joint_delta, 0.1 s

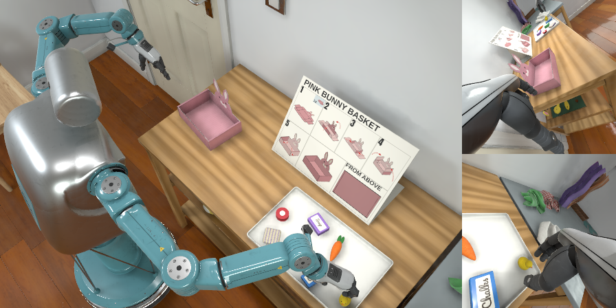R joints 106 90 -86 68 66 -64 39, 461 -757 99, 1 0 -100, 54 -84 1, 42, tips 15 19 125, 21 75 125, 4 76 125. L joints 107 71 -80 117 107 -65 -19, 482 233 132, -1 1 -100, -42 91 1, 72, tips 15 12 123, 16 -106 123, 7 -44 75. Torso joints 155. Base. Camera 109 -930 1268, 27 49 -83, 80 -59 -8

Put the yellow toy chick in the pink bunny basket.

R492449509383475497520500t500500500i500500500m500500500 L500501500501501500500499t500500500i500500500m500500500 B500500500
